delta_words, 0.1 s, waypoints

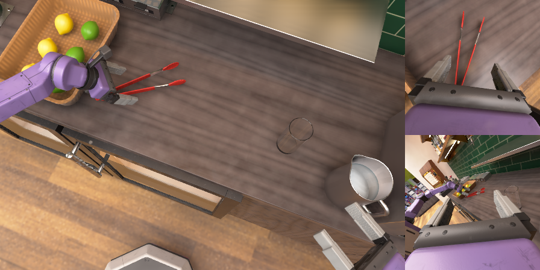R 272 613 32, -56 7 83, 79 35 50, 94. L -199 838 427, 56 79 24, 39 -1 -92, 94. Camera 1839, 2 95 31, 100 -3 0

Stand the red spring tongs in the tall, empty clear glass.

R right 0 L down 4 away 2 cw 1
